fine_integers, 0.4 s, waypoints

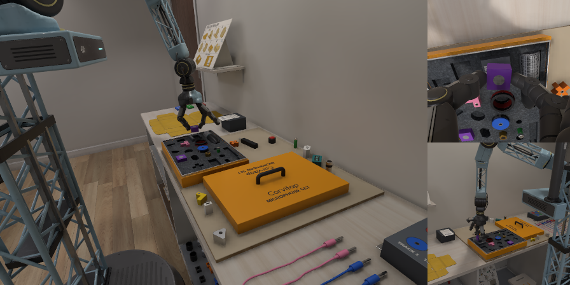R 471 379 871, 2 0 -100, 100 -4 2, 34, tips 0 -30 176, 30 114 165, 0 28 179, -30 114 165. Base. Camera 353 -745 1242, 17 91 -39, 97 -22 -9
47123,37950,87123,22529,21703,286,3426,0,-2981,17594,3034,11443,16542,0,2776,17866,-3034,11440,16544,0,0,0

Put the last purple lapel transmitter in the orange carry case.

43380,37251,87123,21122,23130,123,1944,0,-2642,17532,3034,11434,16549,0,2232,17747,-3034,11432,16552,8,0,7
